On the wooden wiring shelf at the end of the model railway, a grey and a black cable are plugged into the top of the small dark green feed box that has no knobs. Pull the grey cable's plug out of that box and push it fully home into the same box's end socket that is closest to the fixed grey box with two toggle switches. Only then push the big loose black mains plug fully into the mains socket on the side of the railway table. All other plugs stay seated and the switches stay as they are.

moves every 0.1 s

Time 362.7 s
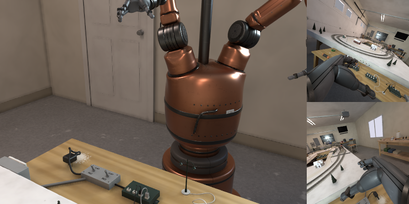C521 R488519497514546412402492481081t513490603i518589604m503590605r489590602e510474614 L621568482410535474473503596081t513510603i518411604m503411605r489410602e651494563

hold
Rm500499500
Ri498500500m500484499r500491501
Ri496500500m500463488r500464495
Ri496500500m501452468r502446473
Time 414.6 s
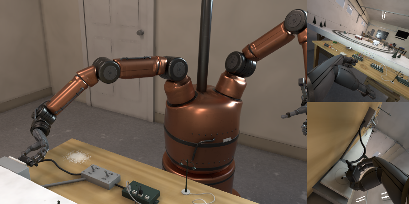C521 R399631461455534417586490449032t505519605i519564604m503562606r485622582e453576545 L620604482410534474473503596081t513510603i518411604m503411605r489410602e651530563

hold
R498499499
R496500497
R496500496
R498499496
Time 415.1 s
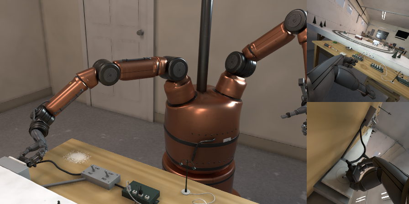C521 R398631460455534417586490449032t505519605i519564604m503563606r485622582e453578544 L620604482410534474473503596081t513510603i518411604m503411605r489410602e651530563

R499499496
R499499496
R499499496
hold
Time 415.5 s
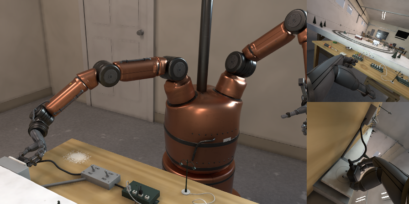C521 R398630459455534417586490449032t505519605i519564604m504562606r485622582e453580544 L620603482410534474473503596081t513510603i518411604m503411605r489410602e651530563

hold
R500501497498500501500
R499503498496500503500
R499504498495500503500
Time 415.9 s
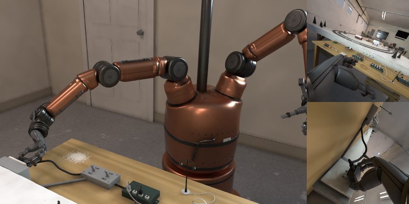C521 R398631459454531416586490449032t505519605i519564604m504562606r485622582e453580544 L621603482410534474473503596081t513510603i518411604m503411605r489410602e651530563

R499504499495500503500
R500504499
R500504500
hold
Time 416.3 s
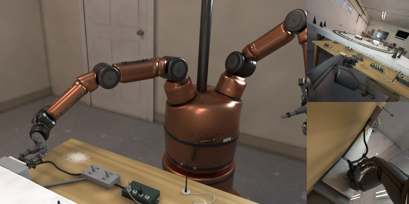C521 R398632459453525415586490450032t504519604i519564604m503562606r485622582e452582545 L620604482410534474473503596081t513510603i518411604m503411605r489410602e651530563

R500502499 L500500500
hold
hold
R500503500502500499500
R501504502503500498500
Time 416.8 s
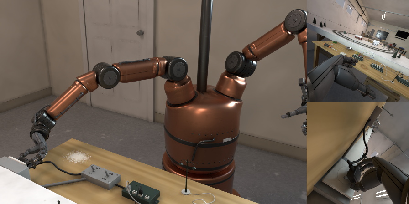C521 R398632459453526415586490450032t503519604i519564604m503562606r485622582e452582545 L621604482410534474473503596081t513510603i518411604m503411605r489410602e651530563

R502506502503500498500
R501507502503500498500
R501508501504500498500
R501509500504500498500
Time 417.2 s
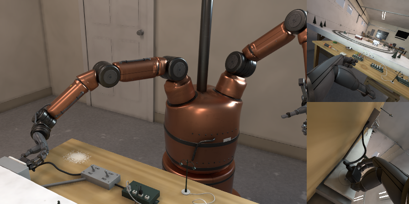C521 R399633461454531417586490449032t502519604i519564604m503562606r485622582e452580545 L621604482410534474473503596081t513510603i518411604m503411605r489410602e651530563

R500509499503500498500
R500509498
R499509497502500499500
R499508495
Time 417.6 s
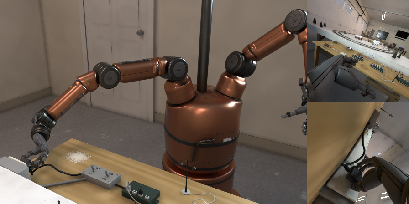C521 R399635461455533417586490449032t501519604i519564604m503562605r485622582e453582544 L621604482410534474473503596081t513510603i518411604m503411605r489410602e651530563

R498505494
R498505493
hold
hold
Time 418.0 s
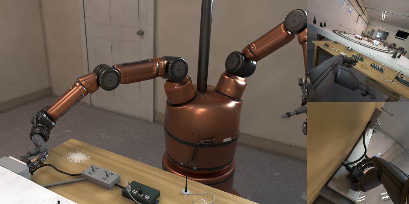C521 R398635460455533417586490449032t501518604i519564604m503561605r485622582e453583544 L621603482410534474473503596081t513510603i518411604m503411605r489410602e651530563

hold
R500504498501500499500
R500505500502500499500
R500506500502500499500
